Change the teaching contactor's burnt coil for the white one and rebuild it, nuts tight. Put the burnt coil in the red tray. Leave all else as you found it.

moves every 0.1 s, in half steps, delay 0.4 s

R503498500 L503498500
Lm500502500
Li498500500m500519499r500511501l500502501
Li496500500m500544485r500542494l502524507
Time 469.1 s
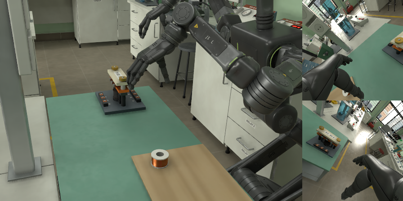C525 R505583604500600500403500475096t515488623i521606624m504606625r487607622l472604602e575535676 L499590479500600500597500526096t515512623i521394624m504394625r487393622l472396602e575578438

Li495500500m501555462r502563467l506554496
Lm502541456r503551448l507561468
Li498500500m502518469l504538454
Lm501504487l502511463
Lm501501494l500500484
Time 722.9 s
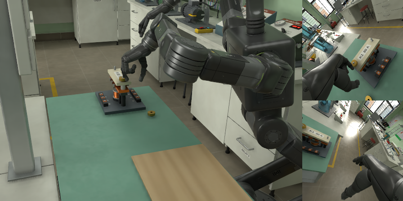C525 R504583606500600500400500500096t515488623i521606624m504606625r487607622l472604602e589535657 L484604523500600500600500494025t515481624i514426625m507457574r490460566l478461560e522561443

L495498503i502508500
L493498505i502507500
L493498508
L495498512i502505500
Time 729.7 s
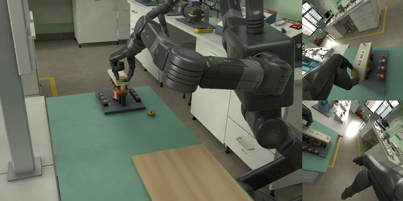C525 R504583606500600500400500500096t515488623i521606624m504606625r487607622l472604602e590535657 L475605528499600500590501457015t520473624i515432625m507454563r489457556l478458551e522566441

L530470487501474498500m499501507l500501503
L538482480500468500500r500499503
L544492477500464500500m500500503r500500502l500500502e510474498
L547498477498462499500t500501501r500500502e509470502
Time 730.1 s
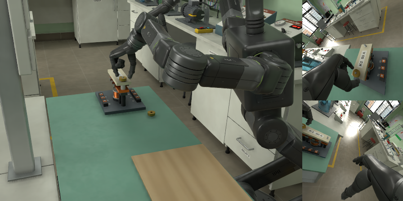C525 R504583606500600500400500500096t515488623i521606624m504606625r487607622l472604602e590535657 L476601527499600500591501458022t518479624i515426625m507456568r490458559l478459553e522565441

L545502478498462499500r500501503
L541508480498462499500m500500501r500500501l501500502
L538516480500462500500r500500501
L545544478500464500500
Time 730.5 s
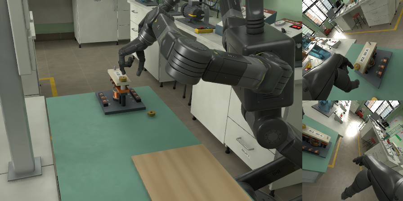C525 R504583606500600500400500500096t515488623i521606624m504606625r487607622l472604602e590535657 L485598523500600500599500485024t515481624i515426625m506457573r490459564l478460557e524558441

L552574477500466500500l500501501
L547592477500468497500e484532510
L538594480500472497500e483532517
L526574488500480500500e484530515
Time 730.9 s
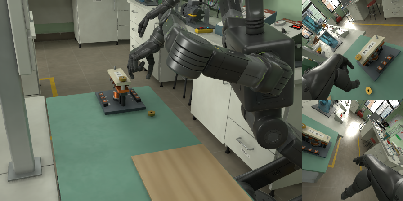C525 R504583606500600500400500500096t515488623i521606624m504606625r487607622l472604602e590535657 L494603519499600500599500512025t515481625i515426625m506457574r490459566l479460559e524557442

L517548493500488500500
L507522495
L503506497
hold
